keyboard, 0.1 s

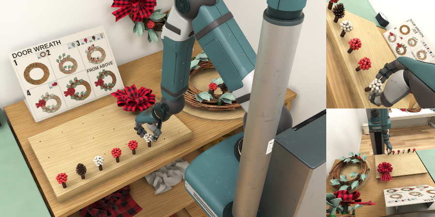R -80 884 913, 6 99 8, -82 1 57, 37, tips 16 20 124, 24 72 125, 7 71 125. Base. Camera 940, -2 64 77, 100 3 0

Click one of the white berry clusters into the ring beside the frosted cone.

> x6 thumb 0 1 0 index 0 -1 0 middle 0 -2 0
